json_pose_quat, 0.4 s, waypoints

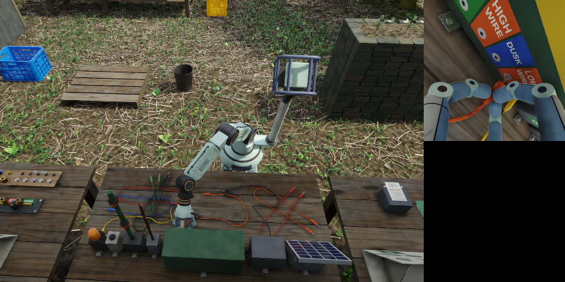R 673 -335 41, 64 -4 -77, 35 -88 33, 7, tips 0 -13 132, 6 3 127, -11 8 133. Base. Camera 1260 -175 1359, -67 -2 -74, -3 100 0
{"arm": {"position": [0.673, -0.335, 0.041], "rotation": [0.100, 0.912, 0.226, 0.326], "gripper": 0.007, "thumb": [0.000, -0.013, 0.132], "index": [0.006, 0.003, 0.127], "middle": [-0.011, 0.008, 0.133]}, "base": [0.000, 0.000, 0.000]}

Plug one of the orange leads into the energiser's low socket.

{"arm": {"position": [0.682, -0.335, 0.040], "gripper": 0.000, "thumb": [0.000, -0.008, 0.128], "index": [0.003, 0.001, 0.126], "middle": [-0.002, 0.001, 0.126]}}
